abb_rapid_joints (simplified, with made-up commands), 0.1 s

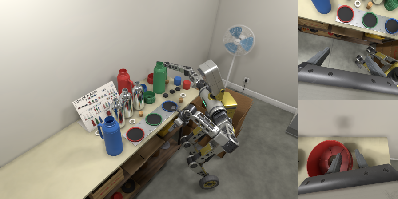R joints 50 83 -58 37 -74 44 -20, 386 -813 843, 53 -35 -77, -56 -83 0, 42. L joints 138 64 -103 105 -59 89 -5, 405 245 1111, 27 -32 -91, -77 -64 0, 110. Torso joints 316. Base. Camera 696 1131 2106, -9 -76 -64, -99 12 0
T_ROB_R: MoveAbsJ [49.8,83.0,-57.7,37.1,-73.7,43.5,-20.0], v10, fine, tool0;
T_ROB_R: g_MoveTo 41.6;
T_ROB_L: MoveAbsJ [138.2,64.2,-103.1,104.9,-58.7,88.9,-5.0], v10, fine, tool0;
T_ROB_L: g_MoveTo 110.0;
Set_torso [315.7];
Set_base [0.0,0.0,0.0];

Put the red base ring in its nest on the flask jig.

T_ROB_R: MoveAbsJ [49.0,82.9,-57.9,37.0,-72.8,42.8,-20.3], v40, fine, tool0;
